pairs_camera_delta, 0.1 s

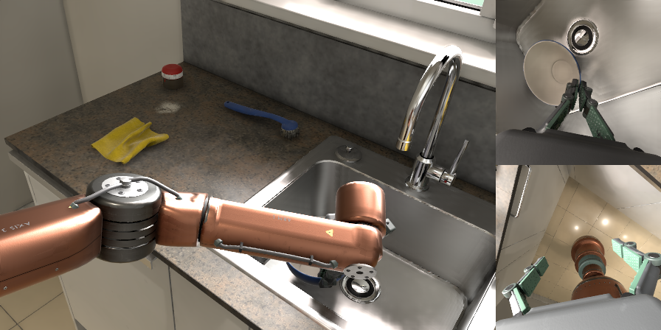R 51 333 277, -4 79 61, 9 61 -79, 138. L 158 228 937, -6 59 81, 7 81 -58, 4. Camera 1580, 4 -79 -61

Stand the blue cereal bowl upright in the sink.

R: position x=-1 y=+0 z=+0 | L: position x=-1 y=+16 z=+13 rotation rx=+0.5 ry=+0.1 rz=-0.1 grip=-4
